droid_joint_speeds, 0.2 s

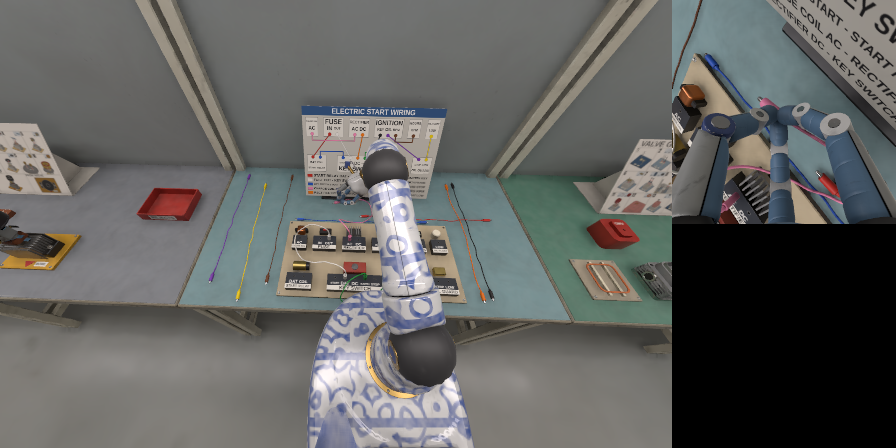R joints -12 61 -23 72 59 68 48, 630 122 63, -3 54 -84, 13 -83 -54, 4, tips 0 -15 146, 8 -3 143, -7 -2 143. Torso joints 578. Base. Head 0 55. Camera 13 150 771, 57 0 -82, 0 -100 0

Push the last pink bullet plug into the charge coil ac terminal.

[-0.82, -0.76, -0.30, 1.09, -0.09, -0.82, -0.48, 0.98, 0.000, 0.000, 0.000, 0.000, 0.000, 0.000, 0.000, 0.000, 0.000, 0.000, 0.000, 0.000, 0.00, 0.00, 0.00]
